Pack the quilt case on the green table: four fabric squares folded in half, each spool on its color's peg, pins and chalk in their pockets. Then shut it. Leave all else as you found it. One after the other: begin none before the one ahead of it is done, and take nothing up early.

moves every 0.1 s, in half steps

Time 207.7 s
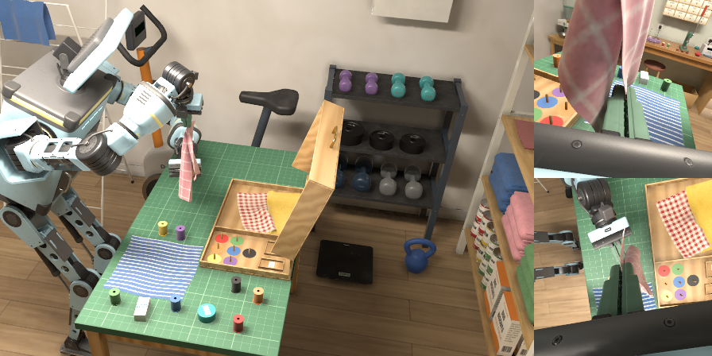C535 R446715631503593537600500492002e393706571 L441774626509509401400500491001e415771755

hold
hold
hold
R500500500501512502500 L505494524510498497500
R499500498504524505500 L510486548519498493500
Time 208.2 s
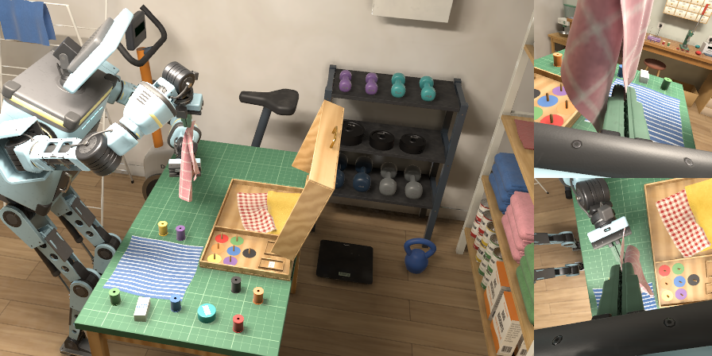C535 R446715631504593537599501488002e392707571 L442773627510511401401501490001e416769757

R499500498507528505500 L511482559523498493500
R500502496505526506500 L509486556523498493500
R500502496504528505500 L511484555523496493500
R501502497504528505500 L509484556522496494500
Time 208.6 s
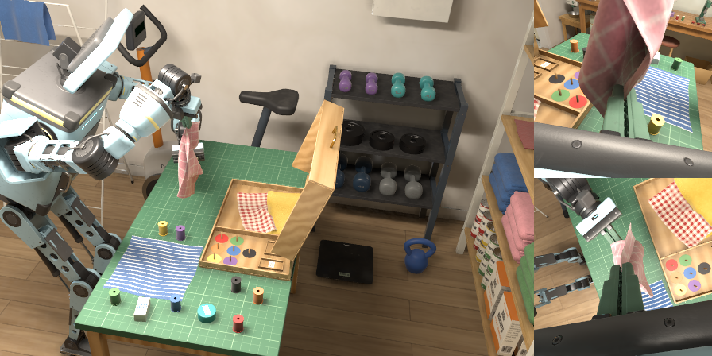C535 R446715630509591540594505468002e391708567 L444770640513528405401508489001e416759767

R501500497504528505500 L510482557521498492500
R499500498505528506500 L510482557522498491500
R501500497505528506500 L509484556523498493500
R502502495504528505500e489496486 L511484555523498493500e493454532
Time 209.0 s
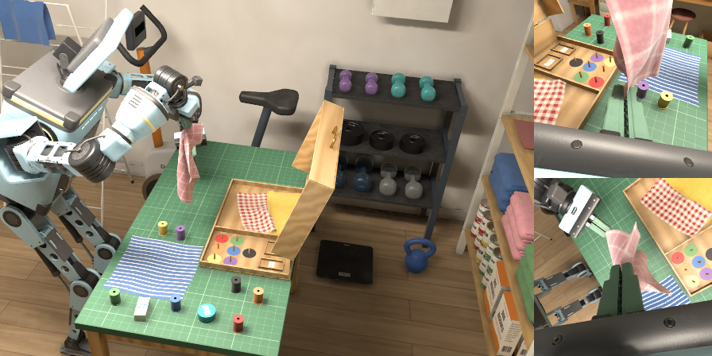C535 R446715629514590541585510448002e389708565 L446766653517542411402516489001e414750775

R503508496504528505500 L513482549523496493500
R504514500504528505500 L513480540525496492500
R506518499505528506500 L515478535527496491500
R506520499505528506500 L517478534527498491500
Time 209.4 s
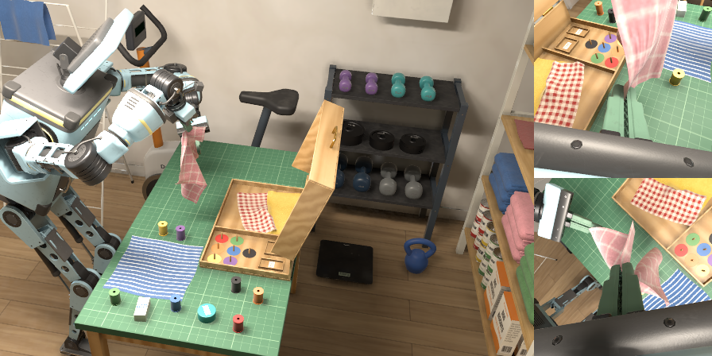C535 R447718629520589540572515432002e387709562 L449762662522557421403524490001e414741779

R506518499506528504500 L516478537527498491500
R506518499506528504500 L516478537527496491500
R506518499504526505500 L516478537525496492500
R509518500505528506500 L516478537527496491500
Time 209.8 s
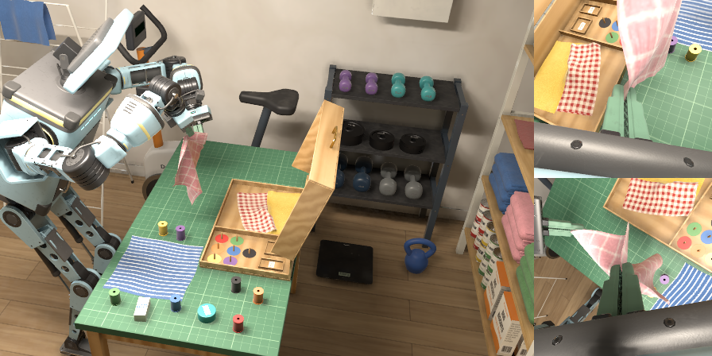C535 R449722629526588539555520419002e386711559 L453757670528570434405532494001e414733779

R507518501505528506500e492498493 L514478538527496491500
R506520499504528505500 L515478535527496491500e502462495
R506524499504528505500 L514478529527496491500e504460489
R509528500504528505500 L513476518525498492500e508464480
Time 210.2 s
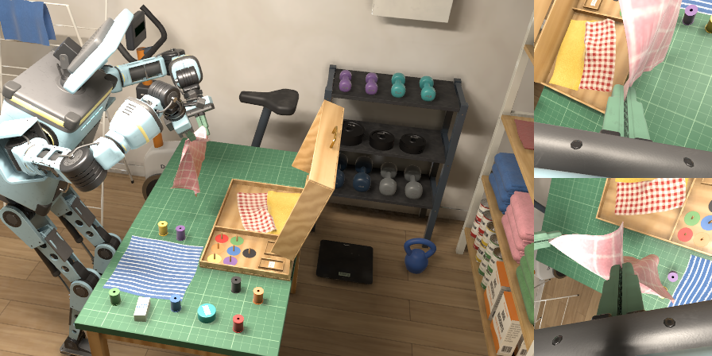C535 R450726629530588537538524411002e385711558 L456752677534579448408538497001e415725778

R511534499505528506500 L513478514525498492500e510466475
R509532500505528506500 L514478515527496491500
R509532500504528505500 L514474515526496490500
R508534498504530505500 L511476514527496491500
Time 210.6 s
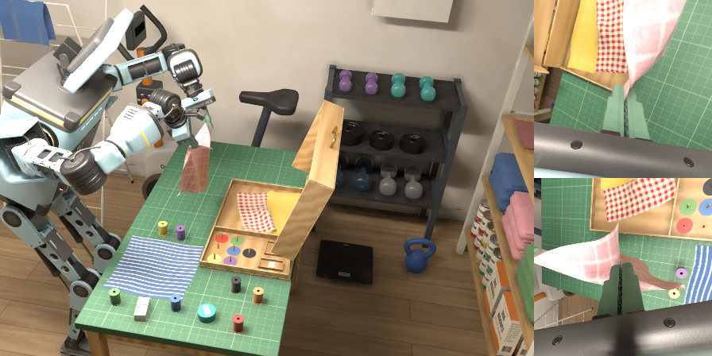C535 R453734629534588532515529405002e385713557 L459747681541585467411545504001e417717772

R509532500506530504500 L511476514527496491500
R509534500505528506500 L514476515525496492500
R509532500505528506500 L514476515525498492500
R507530501504526505500 L511476514524498490500
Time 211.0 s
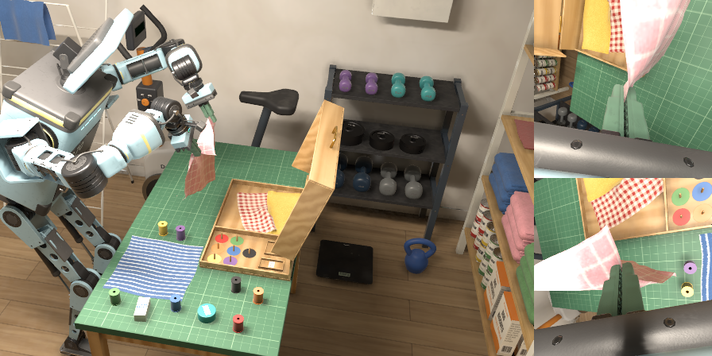C535 R455741629538588528492533406002e386715557 L462742684547587486413548511001e418711766

R504518500504516503500 L506484508514498493500
R502506499
R500500500500502500500
R500500500 L501500502500500500500
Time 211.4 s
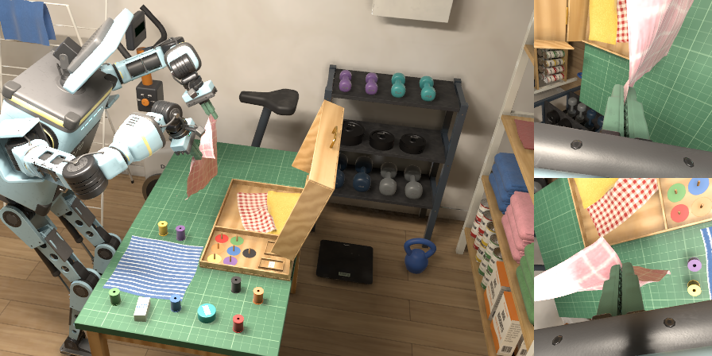C535 R455744629539588526485534407002e386716557 L463740685549587492415550514001e418708764

hold
hold
hold
hold
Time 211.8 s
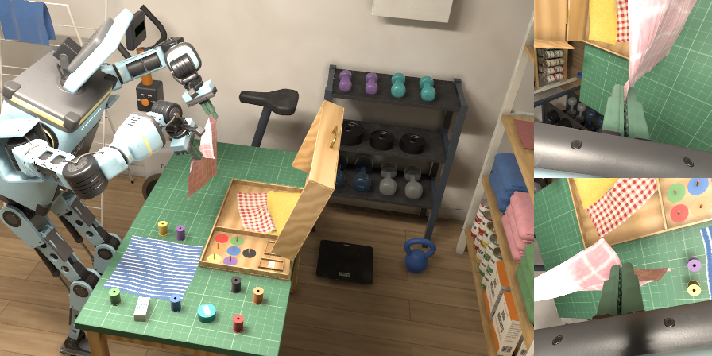C535 R455744629539588526485534407002e386716557 L463739686549587492414550514001e418708764

hold
hold
hold
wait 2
R500504500494488496500 L500504500
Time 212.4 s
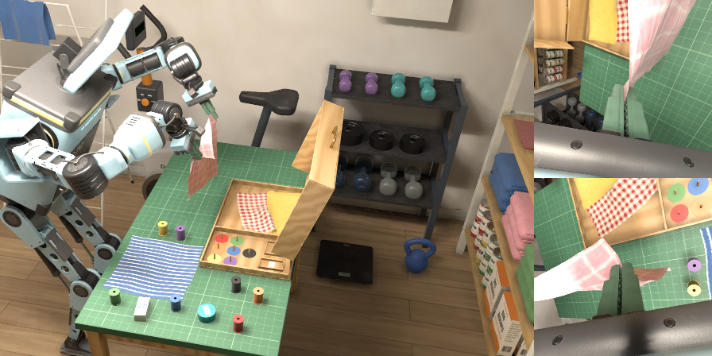C535 R455744629539588526486534407002e386716557 L463740686549587492414550514001e418708764

R500508500488474493500 L500508500
R500508500487468491500 L500510500
R500508500487470491500 L500510500
R500508500486470489500 L500508500
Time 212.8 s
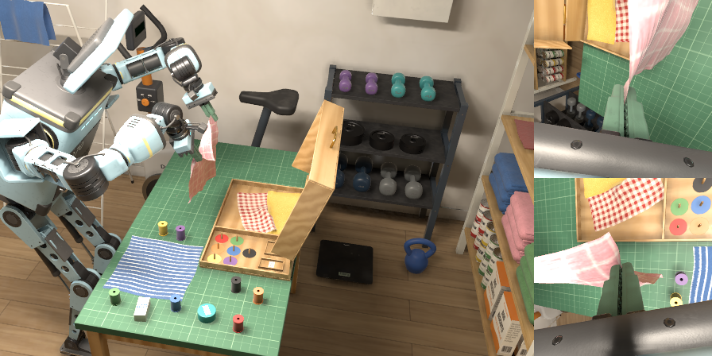C535 R455746629539588526510524403002e386718557 L463742686549587492414550514001e419709764

R498508501486468489500 L500508500
R500508500487470491500e496498495 L500508500
R500510500487470491500 L500510500
R500508500487470491500 L500510500
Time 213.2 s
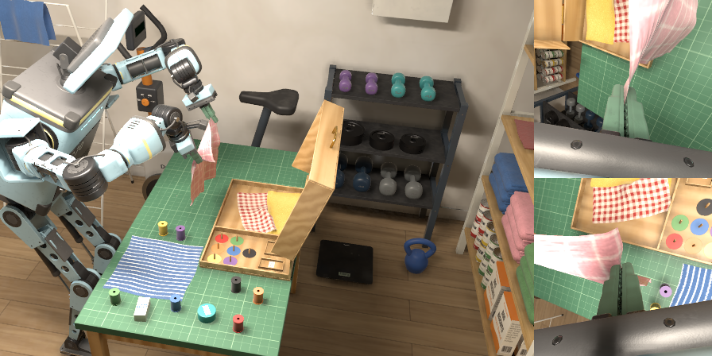C535 R455748629539588526534513407002e386718556 L463744686549587492414550514001e419710764

R499510498487470491500 L500510500
R499508498486468489500 L500508500
R500508500486468489500 L500508500
R498508501485470492500 L500508500
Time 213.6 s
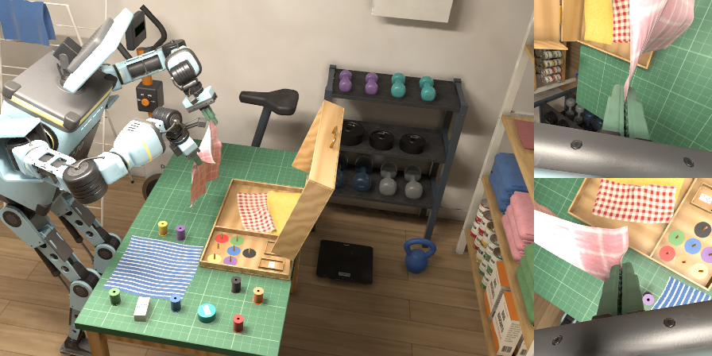C535 R455749629539588526556500417002e386719556 L463746685549587492414550514001e419711765

R498510501485470492500 L500510500
R500510500486468489500 L500510500
R500508500486468489500 L500510500
R499508498487470491500 L500508500
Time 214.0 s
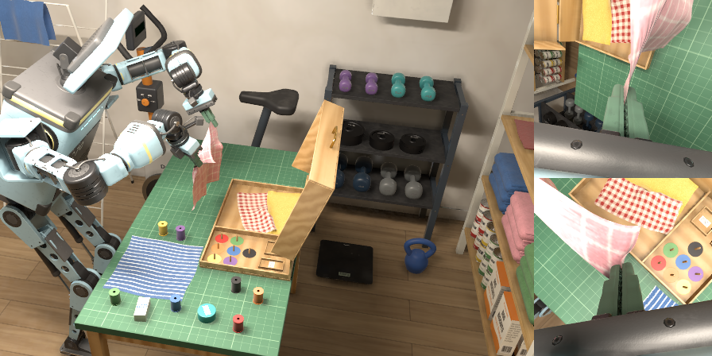C535 R455751629539588526573487433002e386721556 L463748685549587492414550514001e419712765

R500508500487470491500e496496497 L501508502
R500508500487470491500 L501510502
R499508498484470490500 L500508500
R499512498484470490500 L500510500
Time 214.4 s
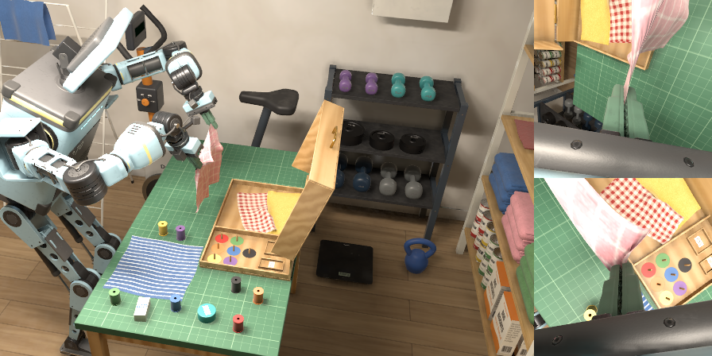C535 R455753629539588526584477451002e385720555 L463750685549587492414550514001e419713765

R499508498487468491500 L500508500
R499508498487468491500 L501508502
R500508500487470491500 L501508502
R500508500487470491500 L501508502
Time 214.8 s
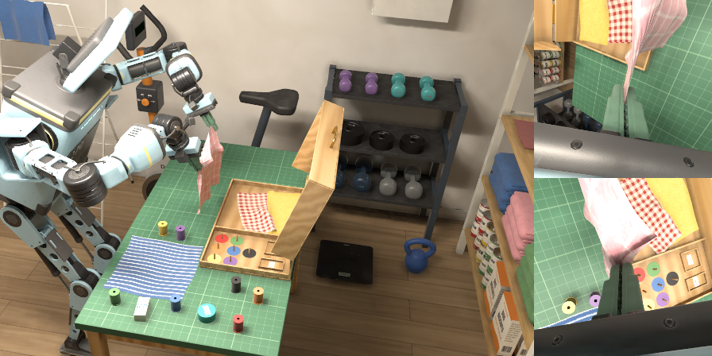C535 R455755629539588526592466478002e385722555 L463752685549587492414550514001e419714765

R500508500487472491500 L500508500
R499504498490484494500 L500506500
R499502498496494497500
hold
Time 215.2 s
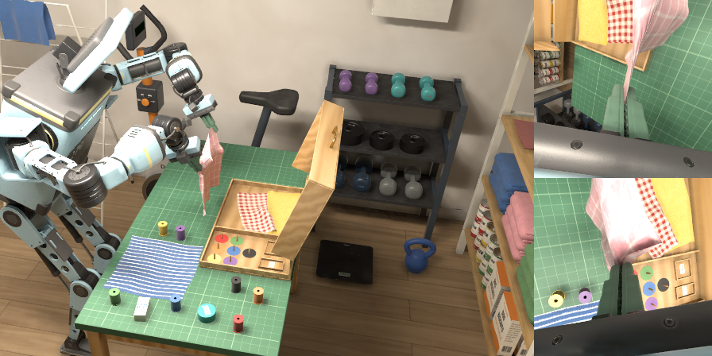C535 R455756629539588526592462490002e385722555 L463753685549587492414550514001e420715765

hold
hold
hold
hold
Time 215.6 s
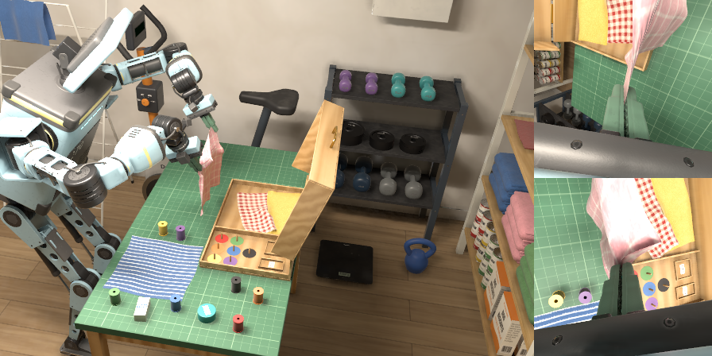C535 R455756629539588526592462490002e385723555 L463753685549587492414550514001e420715765

hold
R499520498 L499512503
R497540499 L498524505
R496550497e496516493 L498530505
